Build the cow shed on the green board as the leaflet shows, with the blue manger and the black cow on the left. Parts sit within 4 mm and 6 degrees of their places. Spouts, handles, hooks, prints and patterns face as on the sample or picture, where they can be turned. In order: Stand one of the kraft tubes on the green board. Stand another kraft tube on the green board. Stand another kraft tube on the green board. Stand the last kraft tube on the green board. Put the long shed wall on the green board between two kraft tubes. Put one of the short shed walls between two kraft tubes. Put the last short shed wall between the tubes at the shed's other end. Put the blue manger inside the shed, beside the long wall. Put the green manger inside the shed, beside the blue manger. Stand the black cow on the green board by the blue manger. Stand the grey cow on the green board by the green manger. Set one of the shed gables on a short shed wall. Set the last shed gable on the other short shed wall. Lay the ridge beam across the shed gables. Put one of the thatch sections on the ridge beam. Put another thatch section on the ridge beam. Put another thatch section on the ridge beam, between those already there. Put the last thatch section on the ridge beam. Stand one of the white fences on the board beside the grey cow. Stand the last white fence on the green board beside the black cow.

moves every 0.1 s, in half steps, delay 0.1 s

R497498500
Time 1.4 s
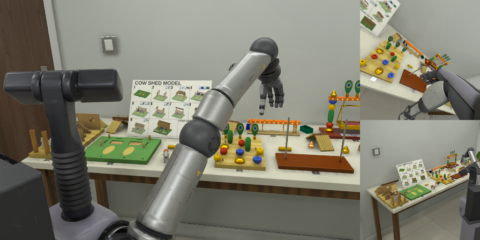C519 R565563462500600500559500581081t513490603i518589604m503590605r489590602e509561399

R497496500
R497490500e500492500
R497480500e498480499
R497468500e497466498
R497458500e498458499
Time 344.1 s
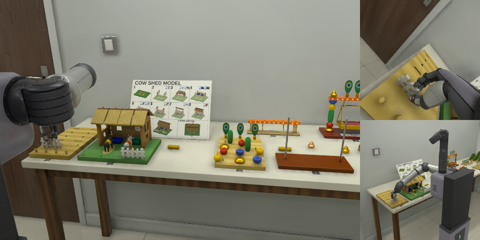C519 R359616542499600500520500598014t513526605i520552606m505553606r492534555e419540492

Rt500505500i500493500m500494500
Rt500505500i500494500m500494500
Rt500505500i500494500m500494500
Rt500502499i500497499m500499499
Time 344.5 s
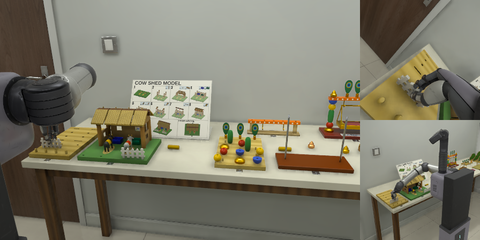C519 R359616542499600500520500598003t513531605i520546606m505546606r492534555e419540492

Rt500505498i499496498m500498498r500500499
Ri499498498m500499498r500500497
Rt501506498
hold
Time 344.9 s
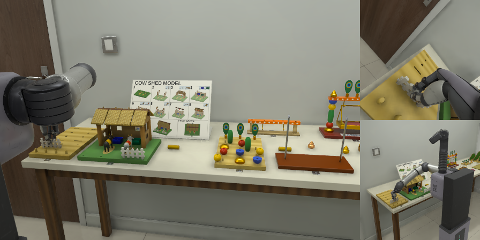C519 R359616542499600500520500598002t512530605i520543606m505545605r492534554e419540492

Rr500500498
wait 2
R500484497
R500466497
R504440495e517468498
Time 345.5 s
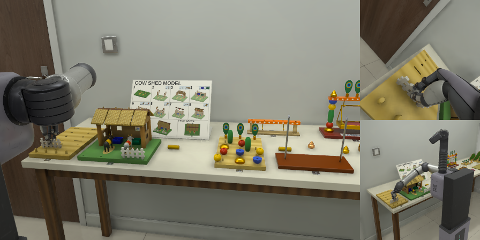C519 R359615542499600500520500598002t512530605i520543606m505545605r492534551e419539492

R513428493e528462497
R544436479e559458493
R580454463e587456486
R607478451e607464480
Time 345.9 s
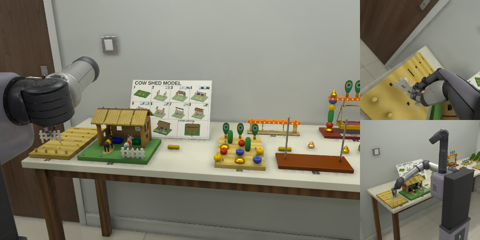C519 R363604540499600500520500598002t512530605i519543606m505546605r492534551e427532491

R619494445e613472472
R620506444e611480465
R620510444e610484456
R620512444e609488448
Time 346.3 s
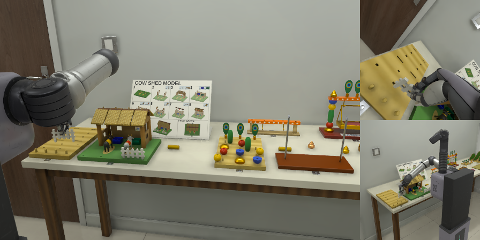C519 R382603531499600500520500598002t512530605i519543606m505546605r492534551e446528485

R618514443e608490440
R613516446e598498437
R601520452e586504438
R569528467e558514459
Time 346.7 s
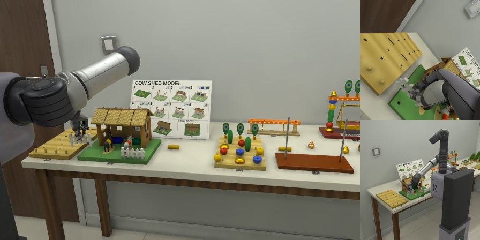C519 R402606522499600500520500598002t512530605i519543606m505546605r492534551e463527475

R535534481
R511528493
hold
hold
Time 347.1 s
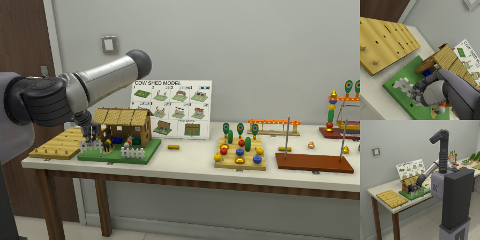C519 R409611519499600500520500598002t512530605i519543606m505546605r492534551e467530473

hold
hold
hold
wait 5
R497500500
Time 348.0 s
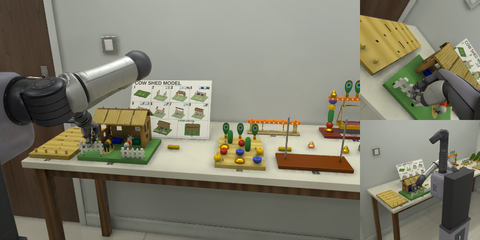C519 R409611519499600500520500598002t512530605i520543606m505546605r492534551e467530473

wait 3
R496500499503506500500
R496502499504514501500
R496504499504518501500
R497504500503518502500
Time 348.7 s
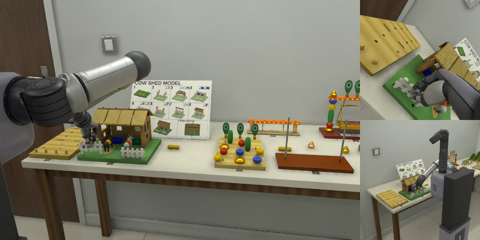C519 R408611519499600501524499597002t512530605i520543606m505546605r492534551e466531474

hold
R499500502502506501500
hold
R498498499
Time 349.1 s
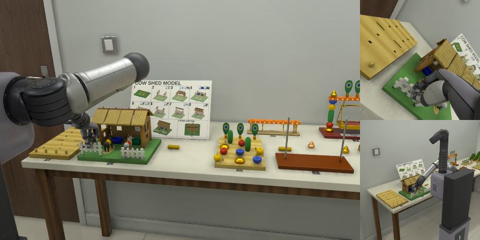C519 R408612519498600503530498595002t512530605i520543606m505546605r492534551e465531475

hold
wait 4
R500504500
R500508500501500498500
R500512500
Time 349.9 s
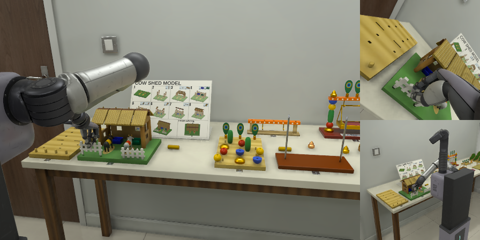C519 R408612519498600503530498595002t512530605i520544606m505546605r492534551e465532475

R498510499
R498508499
hold
hold
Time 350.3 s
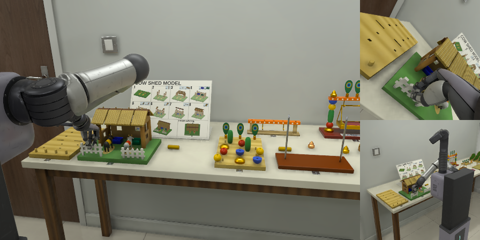C519 R409614519499600503530497595002t512530605i520544606m505546605r492534551e465533475

hold
R498508499t503509497i500498498
R498514499t504517494i499494497m500495498
R498520499502500501500t505526488i497489494m499490495r500501499
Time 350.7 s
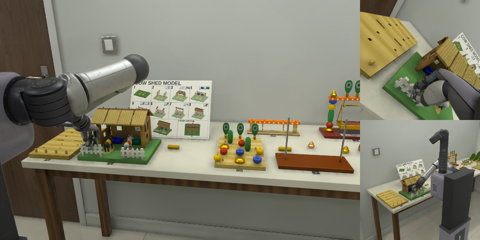C519 R409615519499600503530497595001t512531604i520543606m505546605r492534551e464533476

R498520499t506530484i496487493m499487494r500501498
Ri496486492m499487493
Rt506529485i495484492m500486493r500501498
Rr500501498
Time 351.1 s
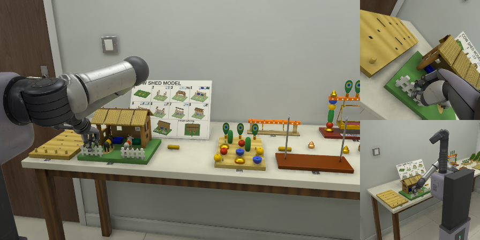C519 R409617519498600504530496595000t513534604i522544605m504546605r492536549e464534476

hold
hold
R498504499503500500500
R497502498506498499500
R498502496507498498500
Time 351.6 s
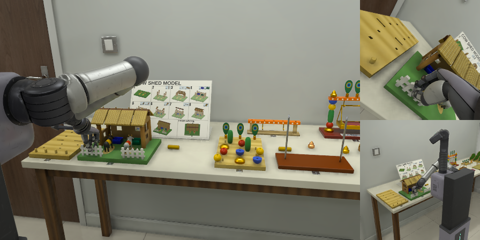C519 R408617519498600506530495595000t513534604i521544606m504546605r492536548e464535476

R497500495507498498500
R498500496506500499500t505528485i494482491m500485491r500500499
Rt504521490i495486494m500488494
R498502499t501508497i499495498m500496498r499500500
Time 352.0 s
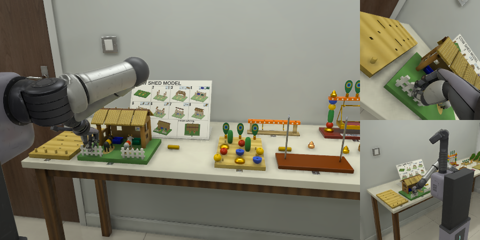C519 R408616519499600509529492595000t512534604i520545606m504546606r492536547e464535476

Rt500499500i501501500m500501500r500500501
Rt500498500i501502500m499502500
Rt500497500i500503500m500503500
Rt500496500i500504500m500504500
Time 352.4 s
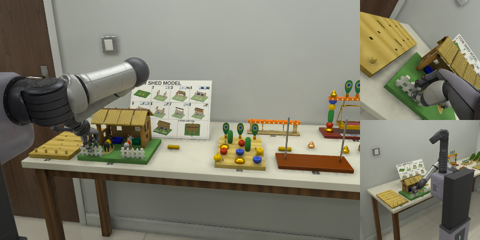C519 R408617519499600509530492595004t512531604i522547606m504549606r491536548e464535476

Rt500492500i499509499m500507499r500499503
Rt500494500i499507499m500505499r500499504
Rm501503500r500499505
Rr500499504
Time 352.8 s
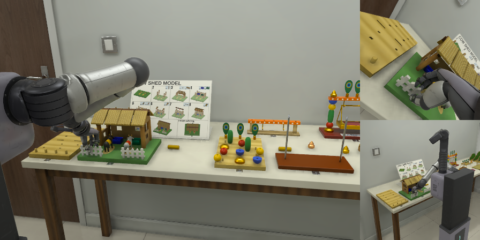C519 R408617519499600509530491595017t512525604i521554605m505555605r492535552e464535476

Ri499500500r500499504
Rt500500501
hold
hold
R498478496
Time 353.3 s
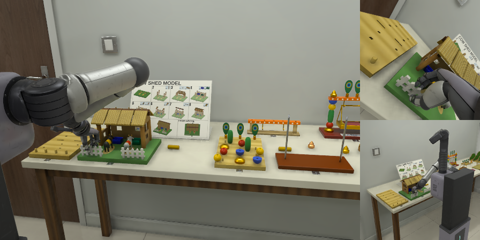C519 R408617519499600509530491595018t512524605i520555605m505555606r492534555e464535476

R496456492t500496500i500504501m500504500
R494434485t500487500i500512501m500512500
R494422475t500480500i500520500m500520500
R491410463t500483500e515452471
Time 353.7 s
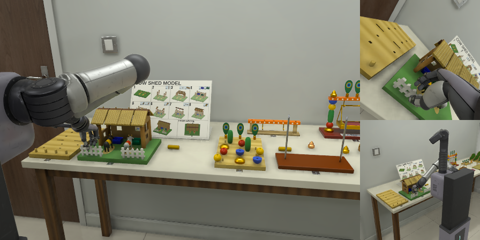C519 R408610517499600509530491595032t512517605i520562606m505562606r492534556e466530474

R488400450e516448467
R486402446e513450467
R486412446e509452469
R489436456i500501500e506464477
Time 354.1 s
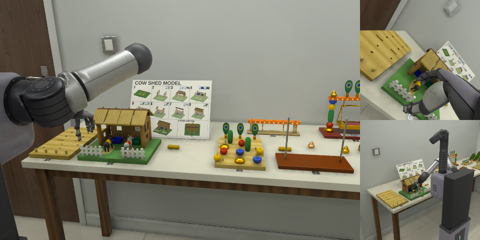C519 R406594510499600510530491595059t512504605i520575605m505575606r492534556e469521468

R490458467
R494478482498500499500
R496490492
hold
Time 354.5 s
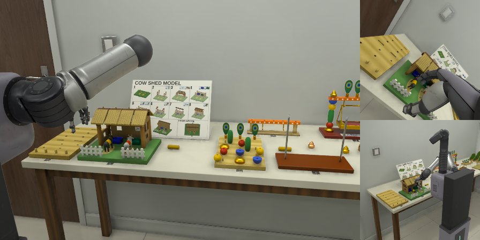C519 R405587505499600509530491595060t512503605i520576605m505575606r492534556e469518466

hold
hold
hold
hold
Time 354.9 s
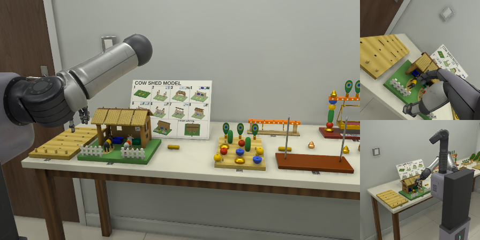C519 R405587504499600509530492595060t512503605i520576605m505575606r492534556e469518466

hold
hold
hold
hold
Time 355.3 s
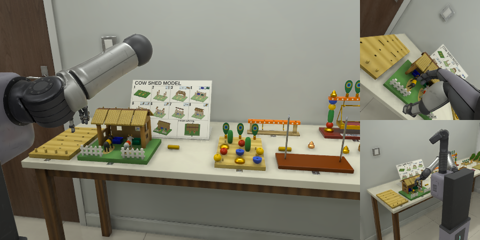C519 R405587504499600509530492595060t512503605i520576605m505575606r492534556e469518466

done
